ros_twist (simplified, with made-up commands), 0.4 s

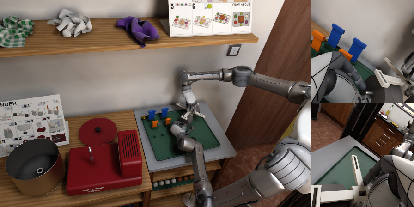R 655 -143 910, -4 -5 -100, -90 44 1, 18, tips 15 28 133, 17 77 135, 7 48 68, -11 46 60. L 637 -39 866, 15 -89 -44, -98 -17 2, 4, tips 16 -36 134, 17 -66 135, 6 -47 80, -11 -43 70. Base. Camera 176 842 1915, 46 -58 -67, -74 -67 7

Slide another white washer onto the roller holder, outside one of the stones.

right_twist: {linear: {x: 0.000, y: 0.000, z: 0.000}, angular: {x: 0.00, y: 0.00, z: 0.00}}
right_gripper: {position: 0.004}
right_thumb: {thumb_x: 0.000, thumb_y: 0.000, thumb_z: 0.000}
right_index: {index_x: 0.000, index_y: 0.000, index_z: 0.000}
right_middle: {middle_x: 0.000, middle_y: 0.000, middle_z: 0.000}
right_ring: {ring_x: 0.000, ring_y: 0.000, ring_z: 0.000}
left_twist: {linear: {x: 0.004, y: -0.024, z: 0.000}, angular: {x: 0.00, y: 0.00, z: 0.00}}
left_gripper: {position: 0.007}
left_thumb: {thumb_x: -0.002, thumb_y: 0.001, thumb_z: 0.002}
left_index: {index_x: 0.000, index_y: 0.000, index_z: 0.000}
left_middle: {middle_x: 0.000, middle_y: 0.000, middle_z: 0.000}
left_ring: {ring_x: 0.000, ring_y: 0.000, ring_z: 0.000}
cmd_vel: {linear: {x: 0.000, y: 0.000}, angular: {z: 0.000}}
